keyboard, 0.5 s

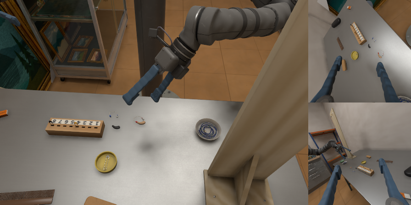R -515 376 596, 72 8 -69, -70 14 -71, 124. L -35 461 387, -60 76 -25, 55 62 56, 115. Camera 647, -1 78 62, 100 1 0

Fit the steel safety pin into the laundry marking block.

L> a46 f43 s41 k7 e12 l16 x71
